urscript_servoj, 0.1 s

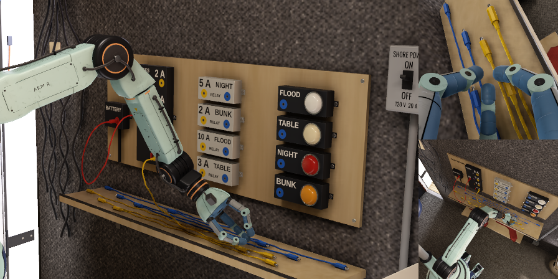R joints -5 54 88 85 -44 143, 629 -117 44, 45 -64 -62, -35 50 -79, 14, tips 0 -15 147, 13 8 147, -13 7 147. Torso joints 246. Base. Camera -320 -1475 583, 52 84 -18, 85 -52 2
servoj([-0.0796, 0.9404, 1.5437, 1.4765, -0.7597, 2.4945])
rq_move(230)
set_thumb([0.000, -0.015, 0.147])
set_index([0.013, 0.008, 0.147])
set_middle([-0.013, 0.007, 0.147])
set_torso([0.246])
set_base([0.000, 0.000, 0.0000])

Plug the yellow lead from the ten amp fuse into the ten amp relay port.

servoj([-0.0619, 0.9653, 1.5053, 1.4767, -0.7472, 2.4758])
rq_move(229)
set_thumb([0.000, -0.014, 0.146])
set_middle([-0.013, 0.008, 0.147])
